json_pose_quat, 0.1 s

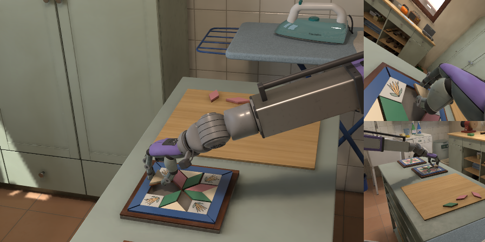R 797 266 47, 23 -4 -97, 96 -13 24, 22, tips 15 28 122, 23 63 122, 6 67 123, -8 29 69, -17 31 61. Base. Camera 285 1260 814, 35 -80 -48, -92 -38 -4
{"arm": {"position": [0.797, 0.266, 0.047], "rotation": [0.093, 0.749, 0.652, 0.074], "gripper": 0.022, "thumb": [0.015, 0.028, 0.122], "index": [0.023, 0.063, 0.122], "middle": [0.006, 0.067, 0.123], "ring": [-0.008, 0.029, 0.069], "little": [-0.017, 0.031, 0.061]}, "base": [0.000, 0.000, 0.000]}

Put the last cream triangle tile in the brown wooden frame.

{"arm": {"position": [0.797, 0.273, 0.044], "rotation": [0.092, 0.740, 0.661, 0.080], "gripper": 0.007, "thumb": [0.014, 0.034, 0.120], "index": [0.023, 0.062, 0.122], "middle": [0.006, 0.062, 0.122], "ring": [-0.008, 0.030, 0.067], "little": [-0.016, 0.031, 0.063]}}
